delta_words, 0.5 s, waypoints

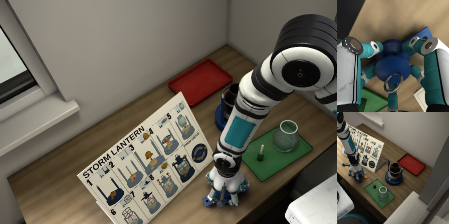R 71 1024 453, 0 100 0, -33 0 94, 62, tips 0 -40 147, 37 -13 146, 23 31 147, -22 31 146, -37 -12 146. Base. Camera 1065, -9 78 61, 99 12 0

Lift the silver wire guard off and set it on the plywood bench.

R up 45 away 1 tipaway 0 open 26t500486500i513496500m509512500r491513500l486495500
